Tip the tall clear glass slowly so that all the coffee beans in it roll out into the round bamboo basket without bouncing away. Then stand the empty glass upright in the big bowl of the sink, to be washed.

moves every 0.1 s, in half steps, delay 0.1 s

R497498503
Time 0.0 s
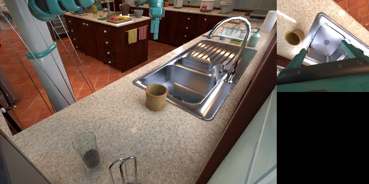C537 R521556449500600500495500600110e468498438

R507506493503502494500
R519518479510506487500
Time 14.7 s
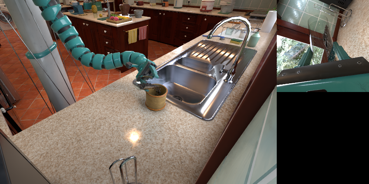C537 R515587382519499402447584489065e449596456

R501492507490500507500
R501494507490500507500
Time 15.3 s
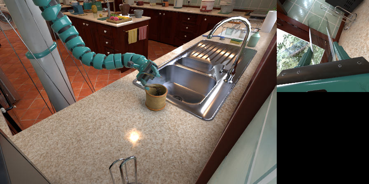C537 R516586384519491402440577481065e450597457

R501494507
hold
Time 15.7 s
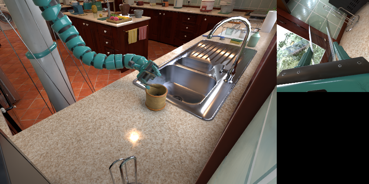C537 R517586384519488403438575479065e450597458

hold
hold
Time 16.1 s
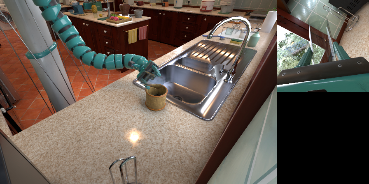C537 R517586384519488403438575479065e450597458

R506466506514498486500
R513466510523498481500
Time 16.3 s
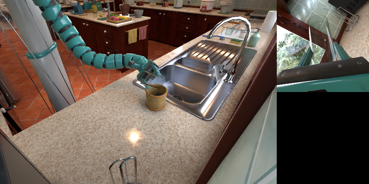C537 R517584385519491402440578481065e451595457

R517478514526498478500
R522484520527498476500
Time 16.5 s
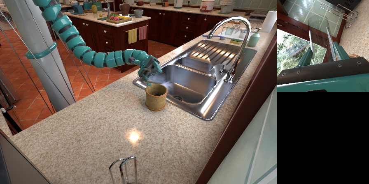C537 R519581386519499402446584489065e454592458

R528486523529496475500
R532490527530496477500
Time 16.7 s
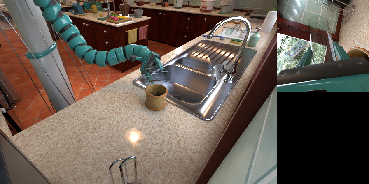C537 R522580388521508403454589497065e457589460

R535490530530496477500
R540492536530496477500
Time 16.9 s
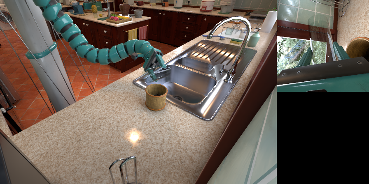C537 R526579391523517404462592507065e460586462

R543492536527496476500
R546496539530496477500
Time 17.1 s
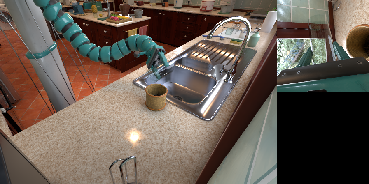C537 R530579394526526407470594518065e464582464

R547498541530496477500
R550500543530496477500
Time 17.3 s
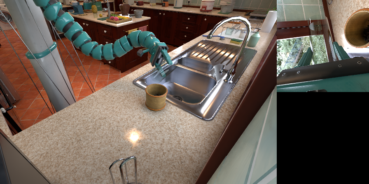C537 R535579398530534411478593528065e467579466

R550498543529498478500
R550500543530498479500
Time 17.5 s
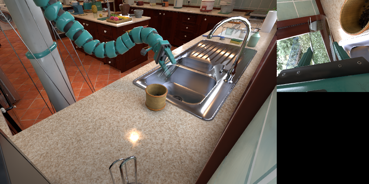C537 R541579402534541415486591538065e471575468

R550504546532496478500
R551504545530496477500
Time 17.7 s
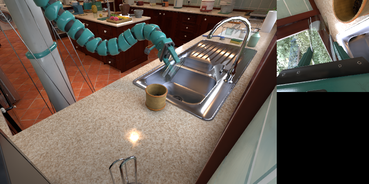C537 R547580407538547420493587548065e474572469

R550506546532496478500
R550508543532496478500
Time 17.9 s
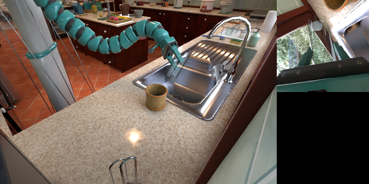C537 R553581411543553427499581558065e476569470

R550508543532496478500
R547508543532496478500
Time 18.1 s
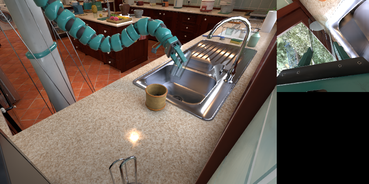C537 R558582416548557434505574567065e478567470

R546508542532496478500
R544512540532496478500
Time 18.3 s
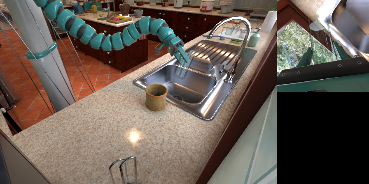C537 R564583420554561442509565576065e479565469

R542514538532496478500
R539516538533496479500
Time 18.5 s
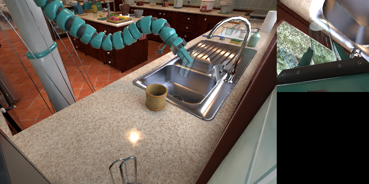C537 R569584424559563449513554583065e480565467

R536518535531496481500
R536516535533496479500
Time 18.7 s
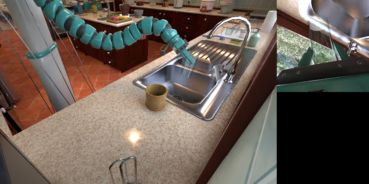C537 R573587428564564458516543589065e480564466

R531516532533496479500
R529516530533496479500
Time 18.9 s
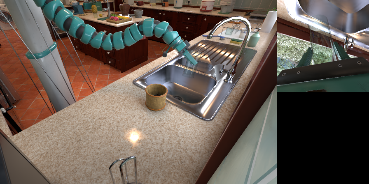C537 R578589431570563466518530594065e480565463

R528522526533496479500
R532534530530494482500
